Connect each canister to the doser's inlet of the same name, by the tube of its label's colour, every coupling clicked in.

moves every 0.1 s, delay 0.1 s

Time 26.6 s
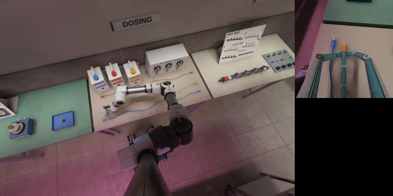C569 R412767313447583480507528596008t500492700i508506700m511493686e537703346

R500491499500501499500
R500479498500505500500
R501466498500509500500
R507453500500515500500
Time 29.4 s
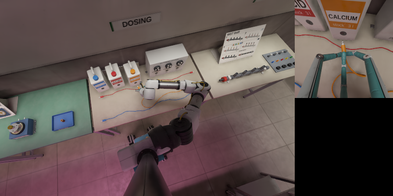C569 R484752366473583549596528506008t500493700i509506700m511493686e592688337

R498499499500501500500
R494500501500505500500
R489501504500511500500
R484501508499517499500
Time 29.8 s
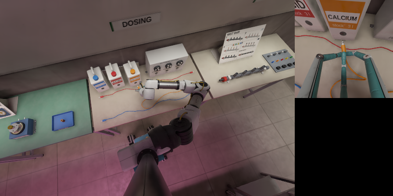C569 R484752367474583549596528503008t500493700i509506700m511493686e591688338

R481501510499520499500
R482501510499518499500
R485500510500513500500
R489499511
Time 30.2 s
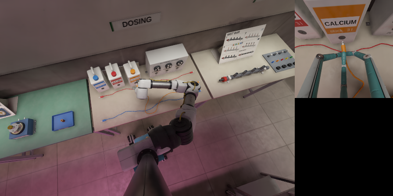C569 R479753370485584552595527483008t500493700i509506700m511493686e579694341

R492499513
R491499519500496500500
R490498527500492500500
R488497534501491500500
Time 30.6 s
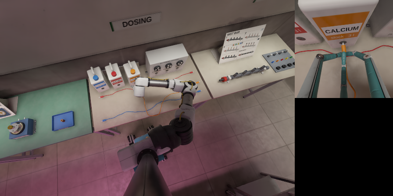C569 R476754375486584552594527481007t500494699i509507700m512493686e575696343

R486496538501493500500
R488496534t500505498i492487496
Ri493484495
hold
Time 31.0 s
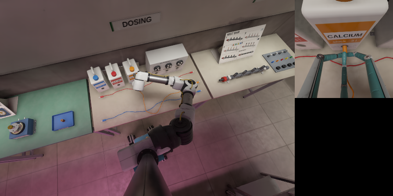C569 R472753385483584551596526488007t500496698i508510700m512495686e574693345

hold
Ri493484495
hold
R499498500
R501498497
R502498496
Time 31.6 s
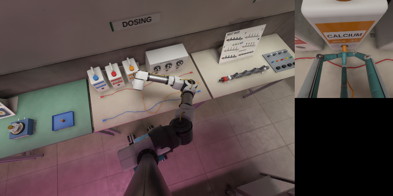C569 R472753386483584551596527488007t500495699i508509700m512494686e573693345

R503499494
R503499494i492492497
Rt500508497i490490495
Rt500507497i490490495
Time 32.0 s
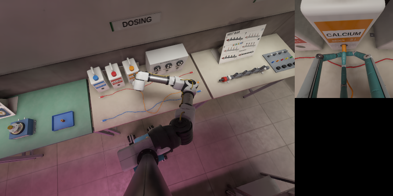C569 R473753385482584552596527489008t500493699i510506700m512493686e575693344

Rt500507498i490489495
Ri490489495
Rt500507498i490489495
Rt500494499i498494497
Rt500496498i502497498
Rt500496498i506500498
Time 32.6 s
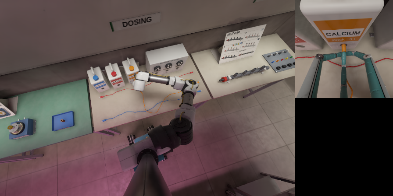C569 R473753385482584552596527489009t500491700i510505700m512493686e575693344

Rt500494499i507504500
Rt500495501i507507501
Ri501505501
Rt500501502i498502501
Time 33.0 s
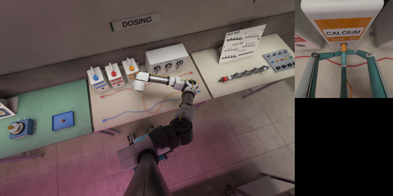C569 R473753385482584551596527489019t500484698i517507699m512493686e575693344

hold
hold
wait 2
R501495498
R502490497
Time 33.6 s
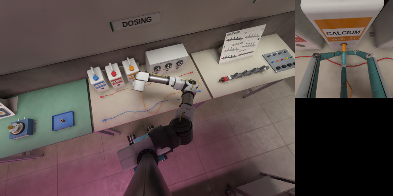C569 R473753385482584551596527489018t500484700i515509700m512493686e575693344

R505480492500503500500
R509472486500507500500
R520466482500513500500
R533466482499517500500
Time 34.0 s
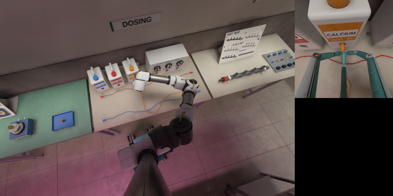C569 R476747382484584552595527485018t500484700i515509700m512493686e576692344

R548473489498519499500
R559481496497520499500
R565488502497521499500
R567491504497521499500
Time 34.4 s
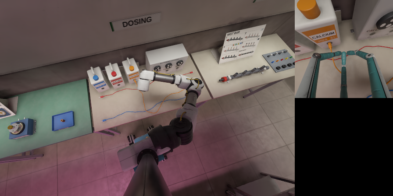C569 R492739379496585552590527464018t500484700i515509700m512493686e582688344

R567494504496521500500
R566494504496521500500
R566495504497521500500
R567496505497521500500
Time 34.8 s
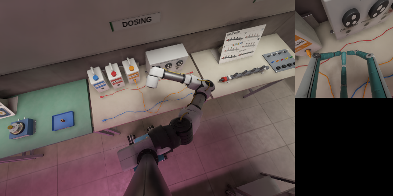C569 R515737381507587548578525443018t500484700i515509700m512493686e596682337

R567497505498521500500
R568498505499521500500
R567498504500520499500
R567499504501520499500
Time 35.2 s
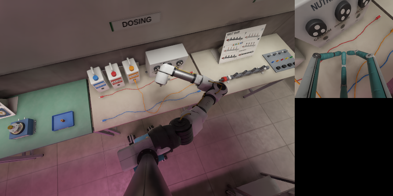C569 R538737382518588543562524425018t500484700i515509700m512493686e609674328

R567501504501520499500
R567503505502521499500
R567505505503521498500
R566507505503521497500
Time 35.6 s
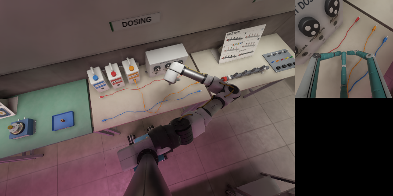C569 R561738384529587539544525413018t500484700i515509700m512493686e619664319

R566510504503520496500
R565512504503520496500
R564516504503520496500
R563520505503521497500
